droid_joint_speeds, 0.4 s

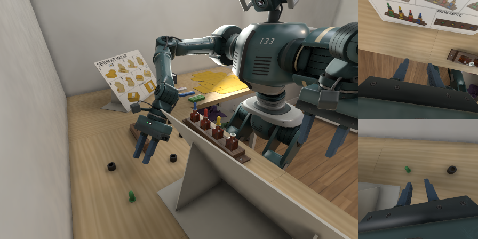R joints 95 6 -111 76 -118 48 -115, 611 61 82, 59 24 -77, 38 -92 1, 32. L joints 93 92 -74 132 102 -104 42, 292 362 194, 1 0 -100, 0 -100 0, 47. Torso joints 363. Base. Camera 708 501 454, -41 -77 -49, -87 49 -4

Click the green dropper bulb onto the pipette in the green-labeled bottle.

[-0.32, -0.43, 0.07, -1.02, 0.39, -0.58, -1.03, 0.71, 0.00, 0.00, 0.00, 0.00, 0.00, 0.00, 0.00, 0.57, 0.000, 0.000, 0.000, 0.000]
